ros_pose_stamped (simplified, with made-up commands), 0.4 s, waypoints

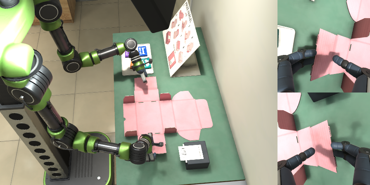R 516 -235 60, 31 15 -94, -9 -98 -19, 39, tips 0 -29 129, 12 24 129, -12 30 131. L 514 226 58, 31 -15 -94, 11 -98 19, 39, tips 0 29 129, 12 -25 130, -12 -30 131. Base. Camera 448 -878 1434, 1 59 -80, 100 -6 -3
right_pose: {position: {x: 0.5165, y: -0.2350, z: 0.0603}, orientation: {x: -0.983, y: 0.058, z: -0.153, w: 0.086}}
right_gripper: {position: 0.0392}
right_thumb: {thumb_x: 0.0000, thumb_y: -0.0292, thumb_z: 0.1295}
right_index: {index_x: 0.0115, index_y: 0.0244, index_z: 0.1294}
right_middle: {middle_x: -0.0115, middle_y: 0.0297, middle_z: 0.1312}
left_pose: {position: {x: 0.5138, y: 0.2258, z: 0.0585}, orientation: {x: 0.982, y: 0.068, z: 0.152, w: 0.088}}
left_gripper: {position: 0.0395}
left_thumb: {thumb_x: 0.0000, thumb_y: 0.0295, thumb_z: 0.1293}
left_index: {index_x: 0.0115, index_y: -0.0246, index_z: 0.1296}
left_middle: {middle_x: -0.0115, middle_y: -0.0297, middle_z: 0.1309}
base: {forward: 0.0000, left: 0.0000, turn_left: 0.000}

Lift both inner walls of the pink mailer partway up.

right_pose: {position: {x: 0.5164, y: -0.1987, z: 0.1084}, orientation: {x: -0.981, y: 0.066, z: -0.153, w: 0.099}}
right_gripper: {position: 0.0391}
right_thumb: {thumb_x: 0.0000, thumb_y: -0.0290, thumb_z: 0.1294}
right_index: {index_x: 0.0115, index_y: 0.0274, index_z: 0.1304}
right_middle: {middle_x: -0.0115, middle_y: 0.0268, middle_z: 0.1302}
left_pose: {position: {x: 0.5145, y: 0.1901, z: 0.1071}, orientation: {x: 0.980, y: 0.077, z: 0.153, w: 0.099}}
left_gripper: {position: 0.0393}
left_thumb: {thumb_x: 0.0000, thumb_y: 0.0299, thumb_z: 0.1292}
left_index: {index_x: 0.0115, index_y: -0.0276, index_z: 0.1306}
left_middle: {middle_x: -0.0115, middle_y: -0.0267, middle_z: 0.1299}
base: {forward: 0.0000, left: 0.0001, turn_left: 0.000}
